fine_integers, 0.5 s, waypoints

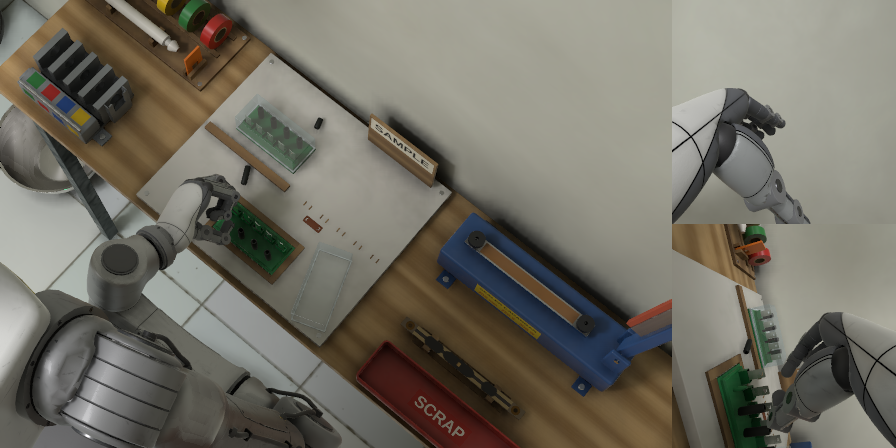R 417 -147 64, 40 -56 -72, 91 28 29, 8, tips 17 34 123, 18 68 124, 7 47 77, -11 43 71. L 442 55 699, 36 -89 -28, -91 -26 -33, 104, tips 9 10 133, 25 -112 135, 7 -113 135, -11 -113 131. Camera -13 -516 1665, 29 13 -95, 44 -90 1
41656,-14683,6430,15219,18441,-2440,792,1681,3351,12279,1804,6821,12386,690,4705,7738,-1059,4349,7078,44212,5546,69882,15713,-15213,14977,10370,877,987,13310,2492,-11248,13484,651,-11252,13532,-1136,-11321,13130

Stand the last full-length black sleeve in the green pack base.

43518,-13856,6656,22419,14563,542,782,1661,3339,12276,1760,6839,12367,691,4679,8011,-1062,4348,7092,44194,5579,69867,15711,-15222,14987,10370,877,987,13310,2492,-11248,13484,651,-11251,13532,-1136,-11321,13130
